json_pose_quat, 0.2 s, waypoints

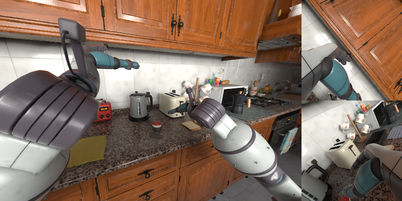R 732 -385 173, 84 31 -44, 35 -94 0, 35, tips 22 20 156, 23 97 159, 9 54 88. L 636 -67 438, 60 -78 17, -69 -62 -37, 119, tips 21 13 152, 30 -130 154, 6 -130 154. Camera 262 -35 388, 89 -36 -26, -38 -93 0
{"right": {"position": [0.732, -0.385, 0.173], "rotation": [0.093, -0.835, -0.151, -0.521], "gripper": 0.035, "thumb": [0.022, 0.020, 0.156], "index": [0.023, 0.097, 0.159], "middle": [0.009, 0.054, 0.088]}, "left": {"position": [0.636, -0.067, 0.438], "rotation": [0.199, 0.514, -0.389, 0.738], "gripper": 0.119, "thumb": [0.021, 0.013, 0.152], "index": [0.030, -0.130, 0.154], "middle": [0.006, -0.130, 0.154]}}

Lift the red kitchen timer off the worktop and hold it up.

{"right": {"position": [0.764, -0.347, 0.121], "rotation": [0.096, -0.864, -0.175, -0.463], "gripper": 0.071, "thumb": [0.022, -0.004, 0.154], "index": [0.021, 0.120, 0.155], "middle": [0.009, 0.054, 0.093]}}
